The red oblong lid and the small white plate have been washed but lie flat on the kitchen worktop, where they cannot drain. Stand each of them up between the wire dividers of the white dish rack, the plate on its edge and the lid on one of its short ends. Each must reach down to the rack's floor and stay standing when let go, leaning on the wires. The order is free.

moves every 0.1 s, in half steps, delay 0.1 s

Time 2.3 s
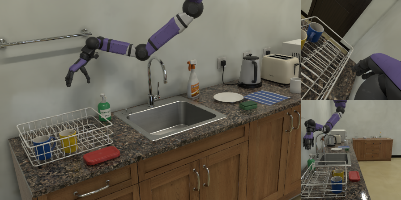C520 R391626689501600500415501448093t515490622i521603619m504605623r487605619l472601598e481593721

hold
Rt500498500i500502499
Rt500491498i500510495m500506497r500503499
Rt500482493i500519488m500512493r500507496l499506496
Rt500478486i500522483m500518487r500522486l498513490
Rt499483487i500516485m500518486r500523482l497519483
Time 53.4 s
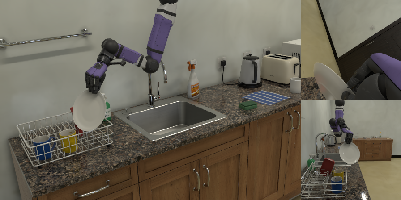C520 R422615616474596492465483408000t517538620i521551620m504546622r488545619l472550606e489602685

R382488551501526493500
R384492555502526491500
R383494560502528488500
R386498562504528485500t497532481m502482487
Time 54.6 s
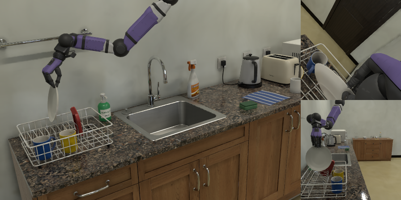C520 R370615645502600504427504431000t516538620i521551620m504546622r488545619l472550606e453579690

hold
hold
R493518497500496500500
R487540494500492500500
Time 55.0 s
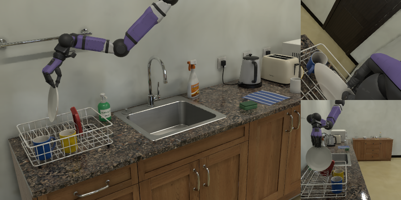C520 R370616645501600505428504431000t516538620i521551620m504546622r488545619l472550606e454580690

R487550494502492501500
R487544494500494503500
R488540493
R488538493
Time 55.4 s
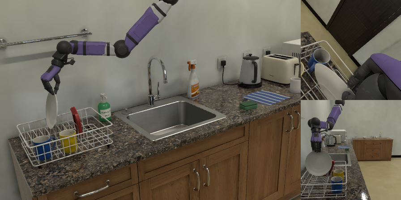C520 R367626644501600505431504428000t516538620i521551620m504546622r488545619l472550606e455581689

R485534490
R480528489
R477524487
R477526487
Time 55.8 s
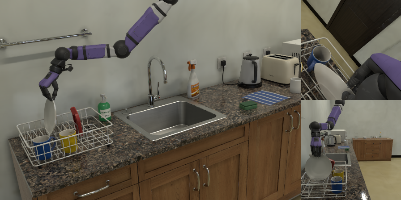C520 R364633642501600505431504428000t516538620i521551620m504546622r488545619l472550606e454580687

R479526488
R482526491t497532482i498473484r501499499
R488528493
R491526495
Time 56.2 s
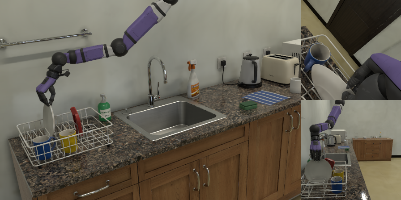C520 R361640640502600505431505428000t516538620i521551620m504546622r488546619l472550606e452577685

R493514497
hold
hold
hold
hold
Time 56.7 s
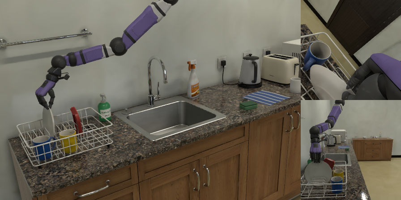C520 R360642640501600505431505428000t516538620i521551620m504546622r488547619l472550606e451577684

hold
R497498497
R497496497
R497496497
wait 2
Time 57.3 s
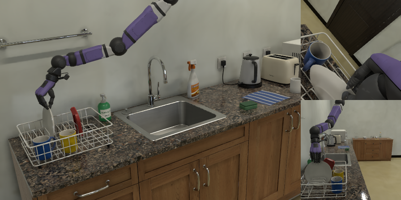C520 R360642639501600505431505428000t516538620i521551620m504546622r488547619l472550606e451576684

hold
R498502499t497531483m502481486r500498499
R498504499
R498506499
R497504500
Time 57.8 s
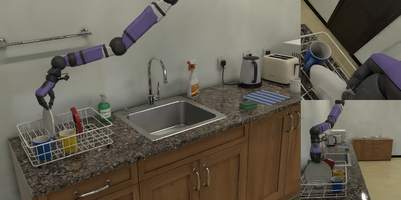C520 R360643639501600505431505428000t516537620i521551620m504546622r488547619l472550606e451576684

R497504500
R498504499
R498506499
R498506499
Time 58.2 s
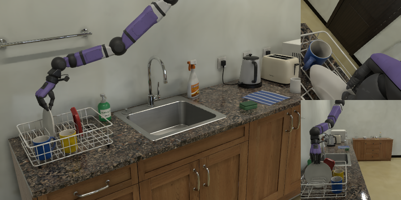C520 R359644639501600505431504428000t516537620i521551620m504546622r488547619l472550606e451576684

R500498500
hold
hold
hold
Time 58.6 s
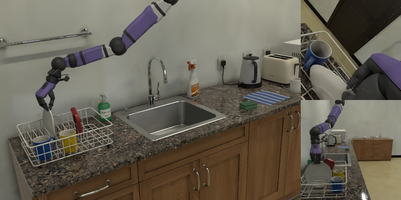C520 R360644639501600505431504428000t516537620i521551620m504546622r488547619l472550606e451576684

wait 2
Rt497519492i499484493m501489493r500499500
Rt500502499i500498499m500499499r500499500
R498496499t500499500i500501500m500501500r500501500l500501500
Rt500498500i500502501m500502500r500504501l500503501
R500496500t499497500i500503501m500503500r500504500l500504501
Rt499494500i500509502m500511501r500511500l500509501
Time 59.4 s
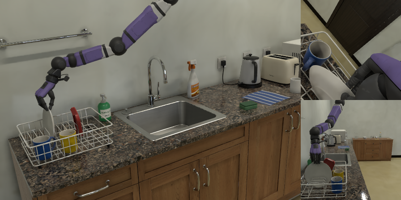C520 R359643639501600505431504428002t517534620i521553621m504549623r488549620l472552607e451576684

R500498500t499484500i500517502m500519500r500519500l500518501
R500496500t499476500i500517501m500521500r500526501l498522500
R500482500t499485501i500515500m500513499r500516500l500517499
R501468498t499497501m500511500r500510499l501509499
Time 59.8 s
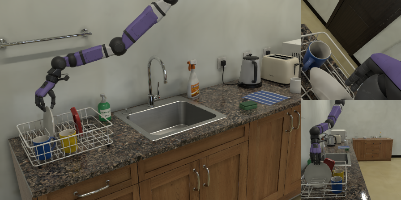C520 R359642639501600505431504428041t515514621i521571624m504569623r488573620l471573608e451576684

R504458498t500505501l501504499
R513456497
R527450496
R542442493t500501500
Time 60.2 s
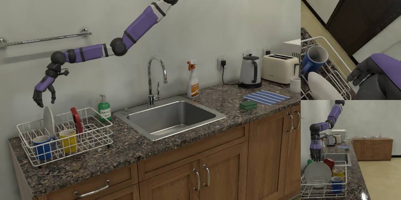C520 R361634639500600505431504428045t515517622i521577623m504577623r488578619l472579607e453579685

R555434493
R559434491
R549444493
R535458495500498497500
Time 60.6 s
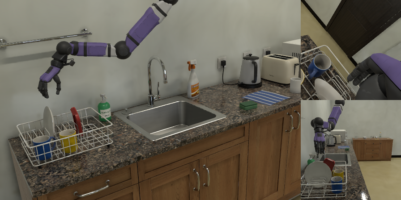C520 R372620637499600505431503428045t515517622i521577623m504578623r488578619l472579607e457582686

R518476499
hold
hold
hold
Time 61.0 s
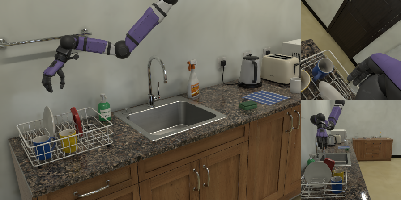C520 R375616637500600505432504427045t515517622i521577623m504578623r488578619l472579607e455581686

hold
hold
R503502500
hold
hold
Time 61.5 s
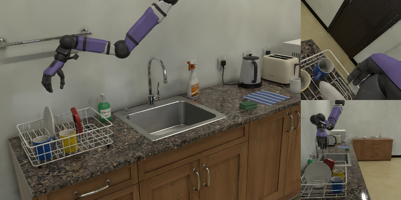C520 R375616637501600505432504427045t515517622i521577623m504578623r488578619l472579607e455581686

hold
hold
hold
hold
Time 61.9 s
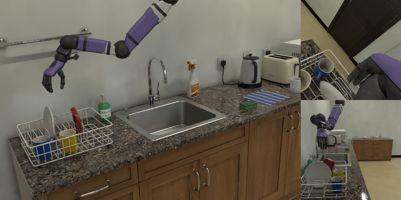C520 R375616637501600505432504427045t515517622i521577623m504578623r488578619l472579607e455581686

hold
hold
hold
hold
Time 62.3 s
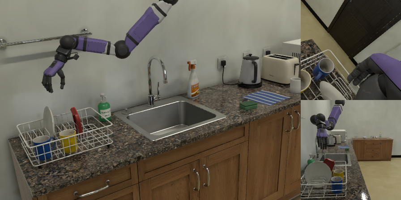C520 R375616637501600505432504427045t515517622i521577623m504578623r488578619l472579607e455581686

done
